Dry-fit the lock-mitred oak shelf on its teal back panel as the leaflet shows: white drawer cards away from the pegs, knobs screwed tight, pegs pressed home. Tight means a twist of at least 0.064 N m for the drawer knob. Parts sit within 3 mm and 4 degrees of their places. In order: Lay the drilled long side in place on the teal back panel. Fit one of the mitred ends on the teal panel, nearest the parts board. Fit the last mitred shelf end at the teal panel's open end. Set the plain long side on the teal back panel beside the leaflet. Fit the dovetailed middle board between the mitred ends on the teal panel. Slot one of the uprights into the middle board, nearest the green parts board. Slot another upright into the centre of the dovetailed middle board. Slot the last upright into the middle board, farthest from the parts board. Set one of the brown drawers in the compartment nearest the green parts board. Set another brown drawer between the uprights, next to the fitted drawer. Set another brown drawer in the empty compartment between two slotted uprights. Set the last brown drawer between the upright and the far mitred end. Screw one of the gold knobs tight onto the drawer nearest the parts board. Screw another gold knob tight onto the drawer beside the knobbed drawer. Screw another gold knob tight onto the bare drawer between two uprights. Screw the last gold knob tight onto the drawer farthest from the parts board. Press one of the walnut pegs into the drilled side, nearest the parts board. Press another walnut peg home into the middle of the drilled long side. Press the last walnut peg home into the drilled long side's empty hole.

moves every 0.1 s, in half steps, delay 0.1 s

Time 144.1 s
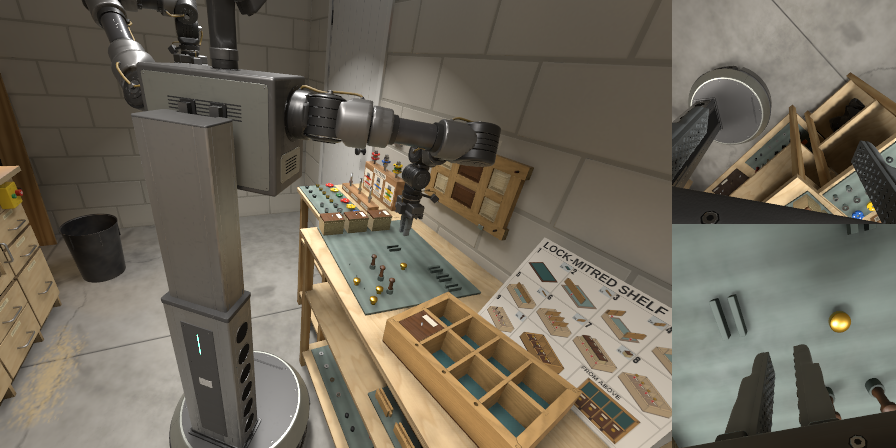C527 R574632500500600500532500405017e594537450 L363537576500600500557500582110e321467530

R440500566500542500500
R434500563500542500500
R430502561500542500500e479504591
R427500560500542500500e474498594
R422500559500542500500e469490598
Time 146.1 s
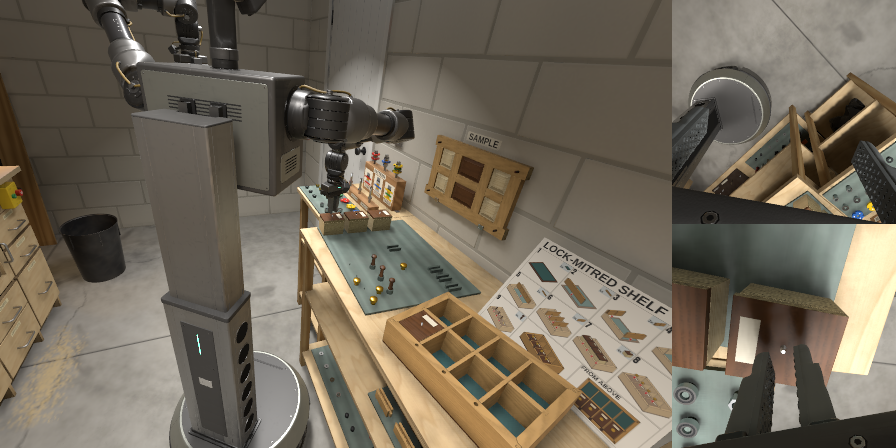C527 R508637542500600499428500430017e557542520 L363537576500600500557500582110e321467530

R500510500
R500520500501500502500
R500526500
R502522499
R500514500
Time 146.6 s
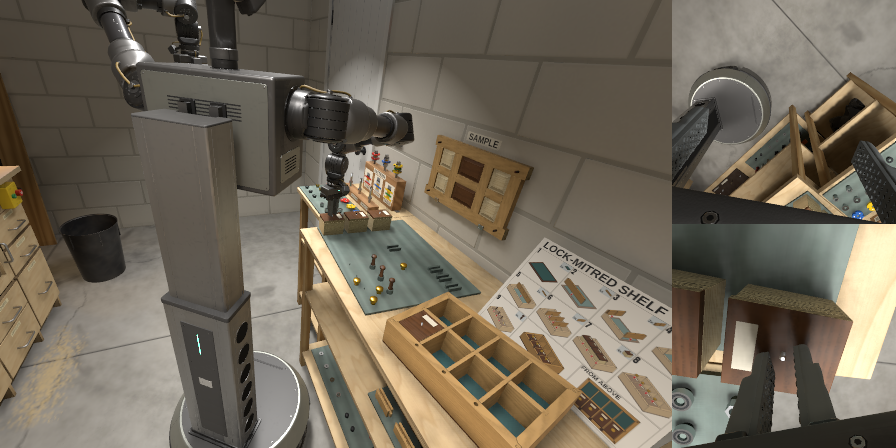C527 R508641543500600500428500430017e558544520 L363537576500600500557500582110e321467530

hold
hold
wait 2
R502500499500500500483
hold
hold
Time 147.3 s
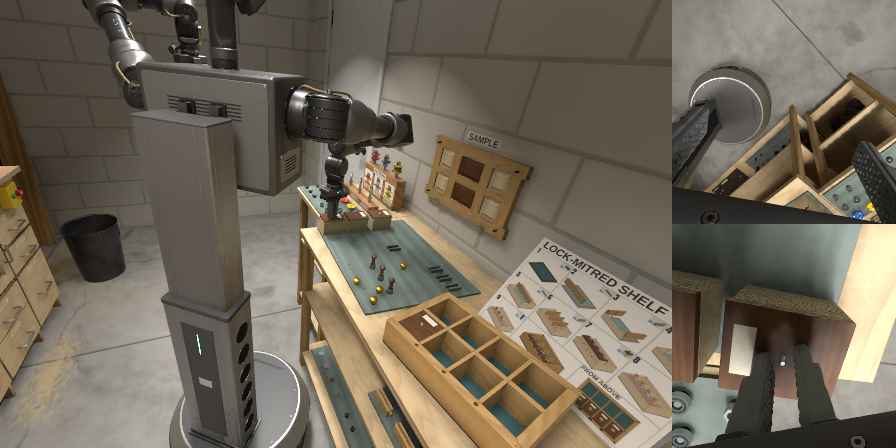C527 R508642542500600500428500430017e557546520 L363537576500600500557500582110e321467530

hold
hold
hold
R500488500
R497470499
R498446501
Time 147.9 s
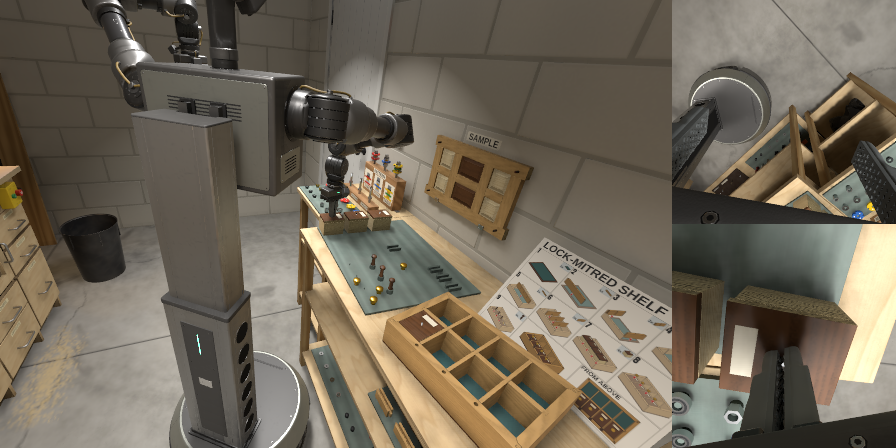C527 R508642542500600500428500430004e557545520 L363537576500600500557500582110e321467530

R497424499e506438506
R500412500e501414509
R502412499e503410505
R514424493e509422492
R535442484e527430475
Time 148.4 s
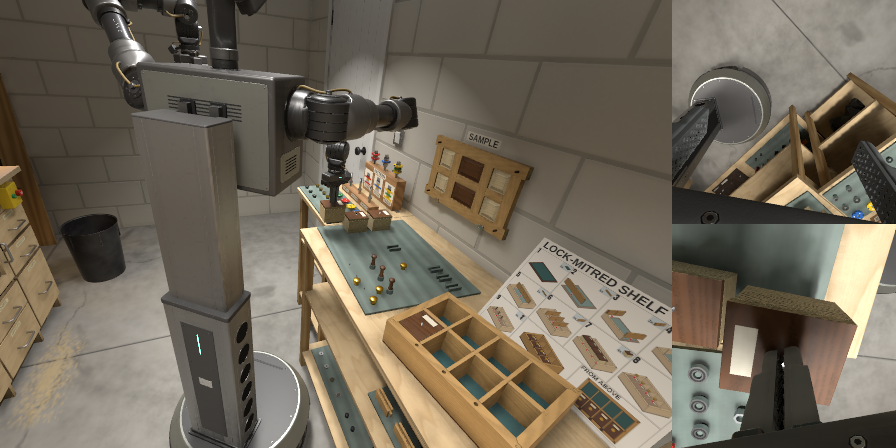C527 R508624542500600500428500430004e559530521 L363537576500600500557500582110e321467530

R562464474500498500500e547452455
R582476465e563470436
R594488454500496500500e571492422
R602494447e573492411
R604498440499496498500
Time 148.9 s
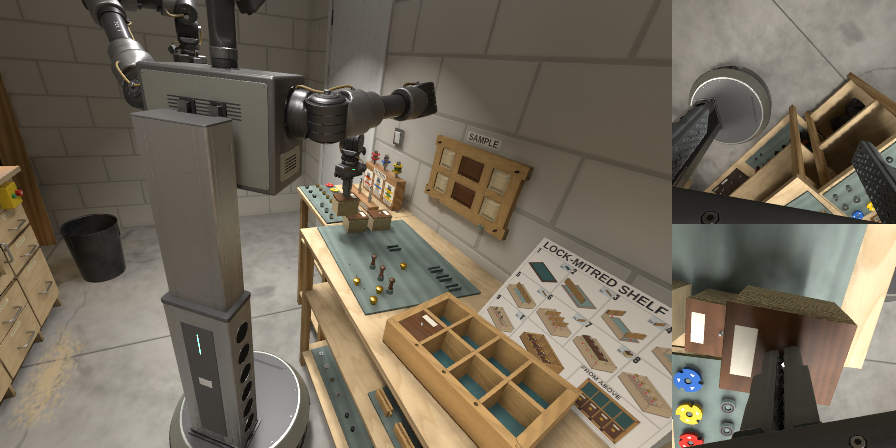C527 R523615536500600500429500429004e570520509 L363537576500600500557500582110e321467530

R605498438
R603500434500496500500
R599500429500496500500
R596500424500496500500
R594500421499496498500
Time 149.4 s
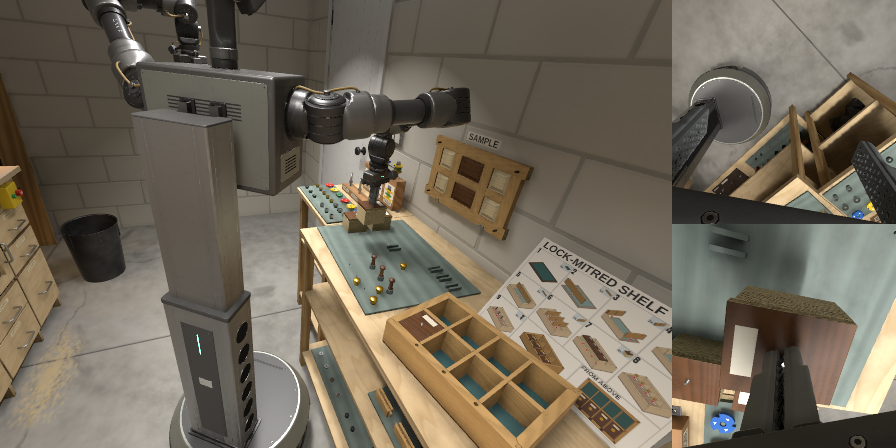C527 R548615521500600500432500427004e587521482 L363537576500600500557500582110e321467530

R591498416499496498500
R584498413500496500500
R579498409500496500500
R574500405500496500500
R570500399499496498500
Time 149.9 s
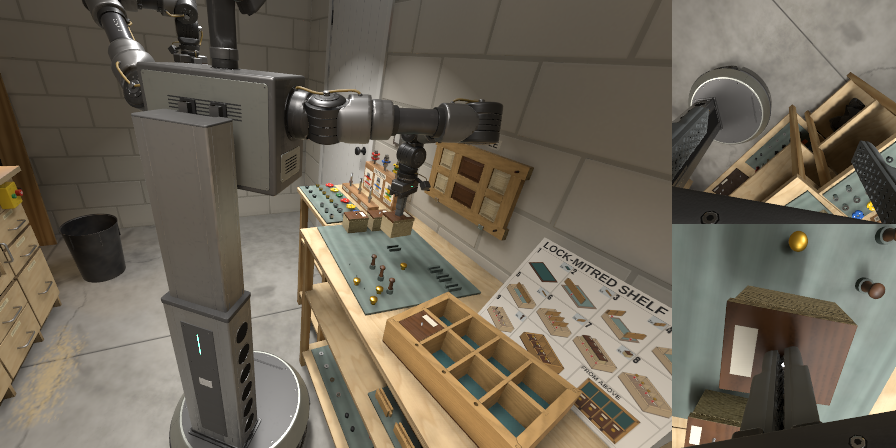C527 R570615500499600500434500425004e594525449 L363537576500600500557500582110e321467530

R563500396499496498500
R555500391500494500500
R549500389e467524373
R540500387500496500500e459508381
R537500382499496498500e455486388
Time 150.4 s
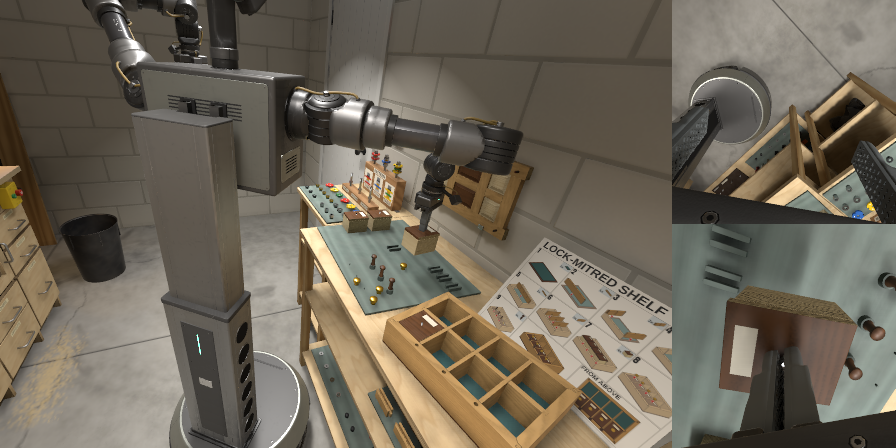C527 R585615475499600501437500422004e590533417 L364537576500600500557500582110e321467530

R528498383499496498500e450468396
R521498380499496498500e444450405
R513498381500496500500e441436412
R506500379500496500500e437440419
R501498379499496498500
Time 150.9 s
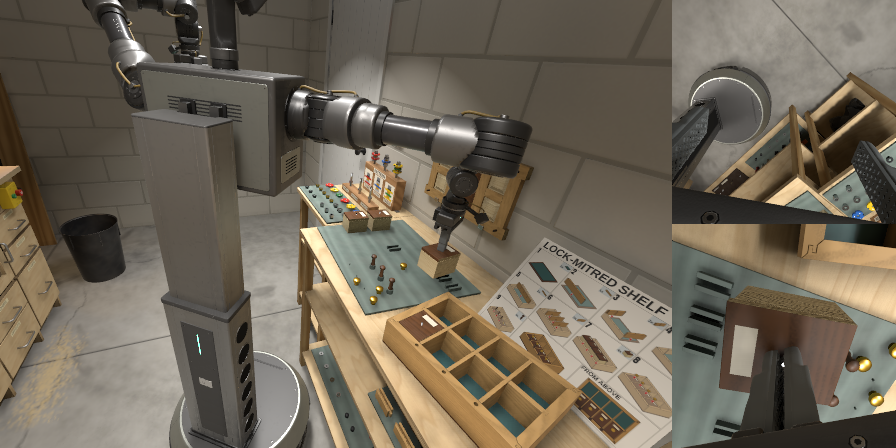C527 R592616446500600500440500420004e577524392 L364537575500600500557500582110e321467530

R496500378499496498500
R490500380500496500500
R484500378500496500500e419484432
R481498381500496500500e418488437
R475500382500496500500e416488443
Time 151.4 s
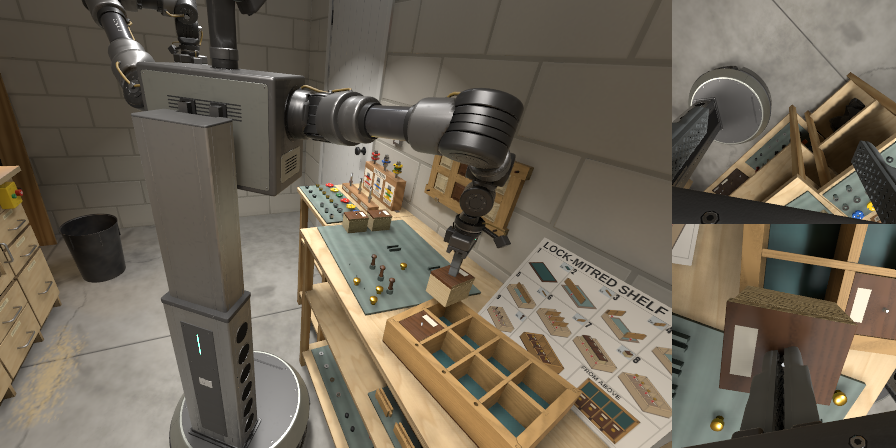C527 R591616416500600500443500418004e559516374 L363537575500600500557500582110e321467530

R473500386e424486454
R472504396498498501500e431486462
R474508410498498501500e453470480
R476514420500496500500e468460492
R480522437e491464504
